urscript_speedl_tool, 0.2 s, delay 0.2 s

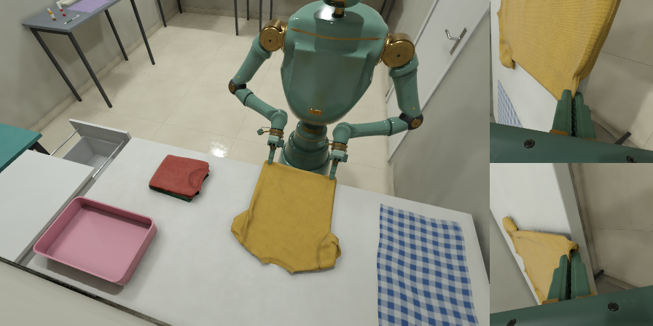R 90 939 758, -22 64 -73, 22 77 60, 3. L 364 945 666, -24 64 -73, 21 77 61, 3. Base. Camera 964, -3 78 63, 100 3 0

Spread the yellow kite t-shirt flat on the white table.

speedl(in_tool([0.000, 0.000, 0.000, 0.00, 0.00, 0.00]), a=5) # right
rq_move(218) # right
speedl(in_tool([0.000, 0.000, 0.000, 0.00, 0.00, 0.00]), a=5) # left
rq_move(217) # left
set_base([0.000, 0.000, 0.00])
